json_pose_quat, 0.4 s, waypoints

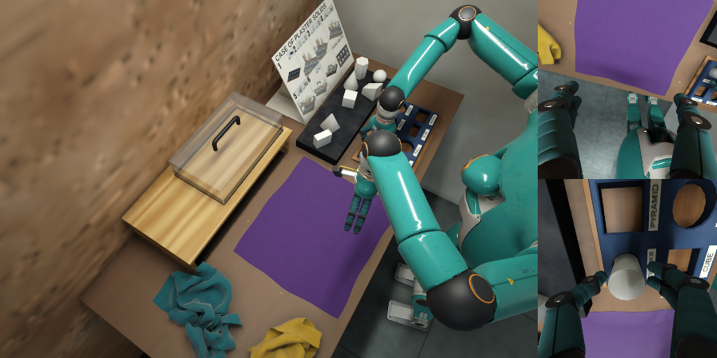R 423 -196 67, -1 -1 -100, -98 20 1, 56, tips 0 -37 146, 12 35 147, -12 35 147. L 431 170 297, 0 0 -100, 1 -100 0, 126, tips 0 75 145, 12 -74 147, -12 -74 147. Base. Camera 469 633 1121, 21 -47 -86, -93 -36 -4
{"right": {"position": [0.423, -0.196, 0.067], "rotation": [0.006, 0.634, -0.773, 0.000], "gripper": 0.056, "thumb": [0.000, -0.037, 0.146], "index": [0.012, 0.035, 0.147], "middle": [-0.012, 0.035, 0.147]}, "left": {"position": [0.431, 0.170, 0.297], "rotation": [0.002, 1.000, 0.004, 0.002], "gripper": 0.126, "thumb": [0.000, 0.075, 0.145], "index": [0.012, -0.074, 0.147], "middle": [-0.012, -0.074, 0.147]}, "base": [0.000, 0.000, 0.000]}

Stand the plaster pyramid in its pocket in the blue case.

{"right": {"position": [0.437, -0.199, 0.121], "rotation": [0.006, 0.624, -0.782, 0.001], "thumb": [0.000, -0.038, 0.146], "index": [0.012, 0.036, 0.147], "middle": [-0.012, 0.036, 0.147]}}
